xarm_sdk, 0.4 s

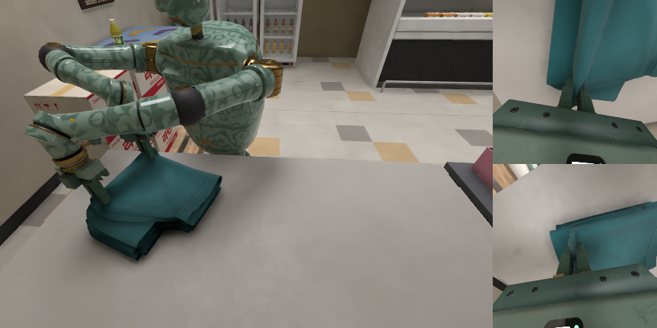R 410 -30 905, -2 16 -99, -15 98 16, 8. L 608 3 906, -2 16 -99, -16 97 16, 10. Base. Camera 798 555 1387, -66 -37 -65, -48 88 -2
right.set_servo_cartesian([410.3, -29.7, 905.1, 170.9, 0.2, -171.1])
right.set_gripper_position(58)
left.set_servo_cartesian([608.5, 3.4, 906.3, 171.0, 0.1, -170.4])
left.set_gripper_position(75)
base.move(0.0, 0.0, 0.0)

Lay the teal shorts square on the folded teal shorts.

right.set_servo_cartesian([413.1, -47.4, 884.8, 169.9, 0.3, -171.1])
right.set_gripper_position(43)
left.set_servo_cartesian([610.9, -13.6, 885.9, 170.3, 0.4, -170.8])
left.set_gripper_position(35)
